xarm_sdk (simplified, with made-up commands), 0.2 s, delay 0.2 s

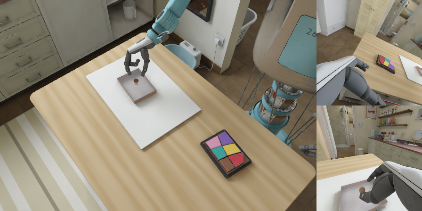R 316 -558 906, 56 21 -80, 35 -94 0, 21, tips 15 22 125, 15 72 125, 7 43 74. L 308 70 939, -21 -85 -49, -93 2 36, 96, tips 15 12 123, 21 -106 124, 4 -106 125. Base. Camera 879 -169 1667, -50 -26 -82, -46 89 0
right.set_servo_cartesian([315.8, -557.6, 905.8, 179.9, -36.9, 20.6])
right.set_gripper_position(186)
right.move_thumb(15.2, 21.6, 124.5)
right.move_index(15.5, 71.8, 125.0)
right.move_middle(6.6, 43.3, 74.3)
left.set_servo_cartesian([307.8, 69.6, 939.0, 143.6, -52.5, -61.2])
left.set_gripper_position(850)
left.move_thumb(15.1, 11.9, 123.1)
left.move_index(21.2, -105.6, 124.3)
left.move_middle(4.1, -106.2, 125.3)
base.move(0.0, 0.0, 0.0)

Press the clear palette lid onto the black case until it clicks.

right.set_servo_cartesian([327.6, -553.3, 882.9, 180.0, -36.9, 20.6])
right.set_gripper_position(187)
right.move_thumb(15.1, 21.3, 124.6)
right.move_index(15.3, 72.5, 125.2)
right.move_middle(6.0, 43.3, 74.4)
base.move(0.0, -0.1, 0.0)
